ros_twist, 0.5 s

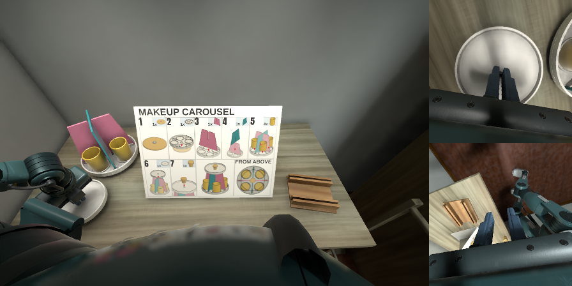R 317 -377 241, -7 25 -97, -97 -25 1, 25. L 207 505 41, 4 25 -97, 99 -15 0, 6. Base. Head 19 48. Camera 104 26 584, 63 22 -74, 33 -95 0

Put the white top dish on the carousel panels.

right_twist: {linear: {x: 0.000, y: 0.000, z: 0.000}, angular: {x: 0.00, y: 0.00, z: 0.00}}
right_gripper: {position: 0.025}
left_twist: {linear: {x: -0.042, y: 0.000, z: 0.171}, angular: {x: -0.19, y: -0.12, z: -0.48}}
left_gripper: {position: 0.000}
cmd_vel: {linear: {x: 0.000, y: 0.000}, angular: {z: 0.000}}
head: {pan: 0.00, tilt: 0.00}
